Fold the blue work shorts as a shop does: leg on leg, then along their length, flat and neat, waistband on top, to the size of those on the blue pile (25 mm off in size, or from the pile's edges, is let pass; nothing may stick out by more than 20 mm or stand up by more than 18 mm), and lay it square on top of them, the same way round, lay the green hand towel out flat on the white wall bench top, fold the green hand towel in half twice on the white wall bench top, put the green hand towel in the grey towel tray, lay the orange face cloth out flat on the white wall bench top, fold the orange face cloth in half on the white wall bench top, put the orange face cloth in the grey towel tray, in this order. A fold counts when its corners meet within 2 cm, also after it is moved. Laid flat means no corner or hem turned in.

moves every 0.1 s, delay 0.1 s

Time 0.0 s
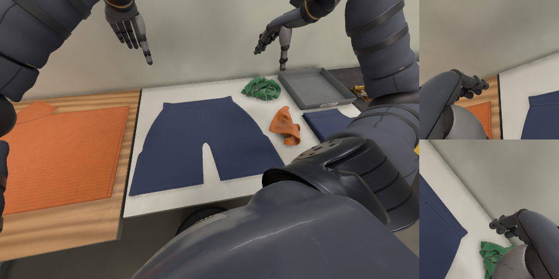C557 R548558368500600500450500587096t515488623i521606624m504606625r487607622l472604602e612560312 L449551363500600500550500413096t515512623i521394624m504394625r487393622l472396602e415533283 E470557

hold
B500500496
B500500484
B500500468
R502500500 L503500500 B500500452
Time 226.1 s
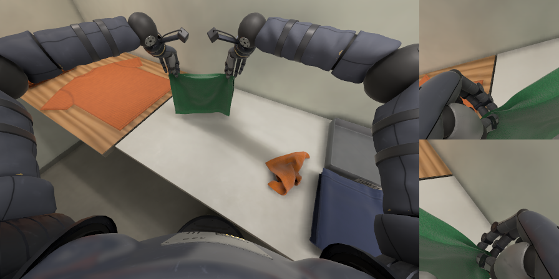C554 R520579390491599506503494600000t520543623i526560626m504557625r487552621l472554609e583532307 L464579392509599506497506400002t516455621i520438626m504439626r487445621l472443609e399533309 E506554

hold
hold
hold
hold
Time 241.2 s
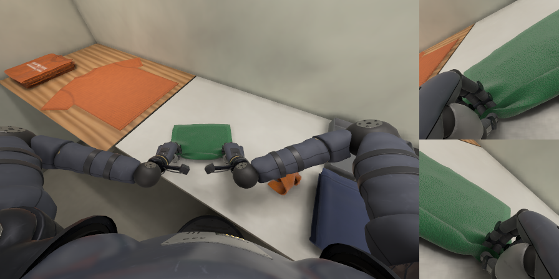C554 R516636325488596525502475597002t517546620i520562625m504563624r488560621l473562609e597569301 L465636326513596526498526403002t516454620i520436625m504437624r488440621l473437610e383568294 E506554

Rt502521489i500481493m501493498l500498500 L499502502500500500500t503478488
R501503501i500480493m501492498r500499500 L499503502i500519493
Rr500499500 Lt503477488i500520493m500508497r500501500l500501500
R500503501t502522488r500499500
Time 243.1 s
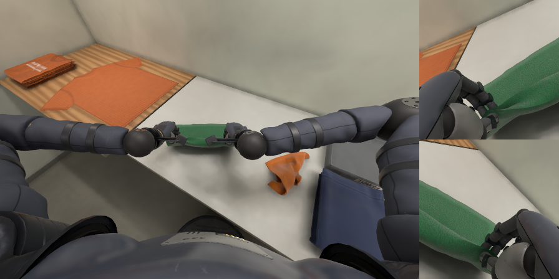C554 R517613332488598514502486599001t518546621i522561626m504562625r488556621l472558609e601551300 L465613334513598514498514401001t517454621i521437625m504439624r488443622l472441609e380552294 E506554

R500474504497500500500t502525486i498478491 L500473504497500500500
R500473503497500500500r500499500e501478498 L500473502497500500500
R501473502496500500500e501480497 L500473501496500500500
R501473501496500500500t501526486e503482496 L500473501496500500500
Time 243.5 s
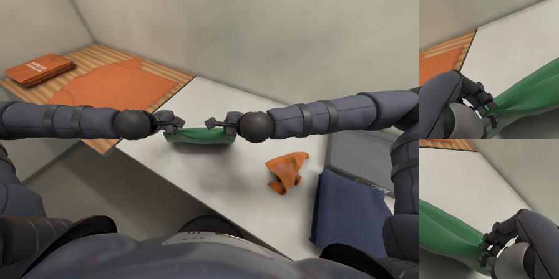C554 R517602334488599509502491600001t519546621i525561626m504562625r488555622l472557609e602542299 L465602335513599509498509400001t517454621i521437625m504439624r488443622l472441609e379546293 E506554

R500474500497500500500e500484497 L500474500496500500500
R499473500497500500500e500482497 L500473500497500500500
R499473499496500500500r500499500l500499500 L500473500497500500500
R500473499496500500500 L500474499496500500500
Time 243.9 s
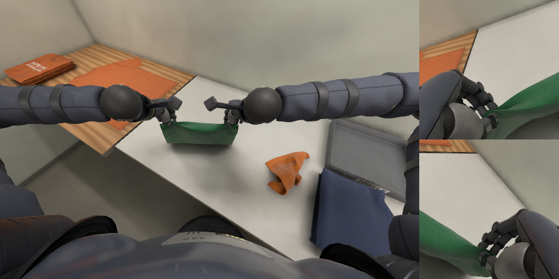C554 R517590333488599504502496600001t519546622i525561626m504562625r488555622l472557609e603535298 L465590335513599504498504400001t517454621i521437625m504439624r488443622l472441609e379540292 E506554

R500473499497500500500 L500474498496500500500
R500476498497500500500 L500475498497500500500
R500485498 L500484498
hold
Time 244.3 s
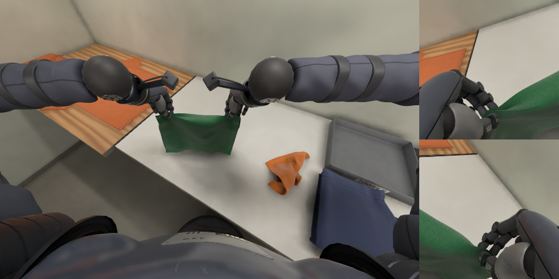C554 R517581333488599500502501600001t519546622i525561626m504562625r488554621l472556609e603530296 L465581334513599499498500400001t517455621i521437625m504439624r488444622l472441609e379536291 E506554

R500499500
hold
hold
L500500500
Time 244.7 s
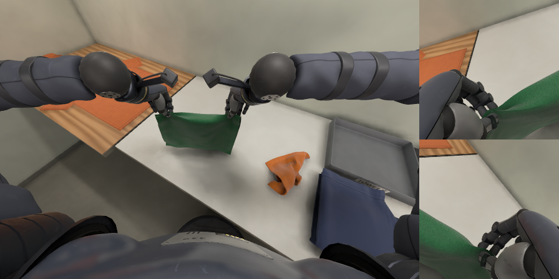C554 R517581332488599500502501600001t519546622i525561626m504562625r488554621l472556609e603530296 L465581333513599499498500400001t517455621i521437625m504439624r488444622l472441609e379536291 E506554

hold
hold
hold
hold
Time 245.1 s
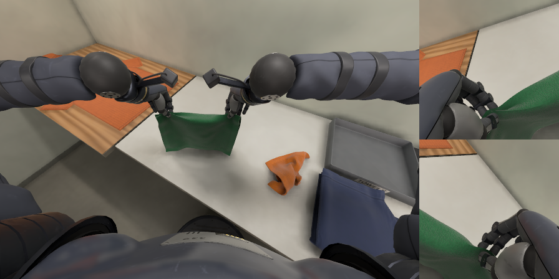C554 R517581332488599500502501600001t519546622i525561626m504562625r488554621l472556609e603530296 L465581334513599499498500400001t517455621i521437625m504439624r488444622l472441609e379536291 E506554

hold
hold
hold
hold
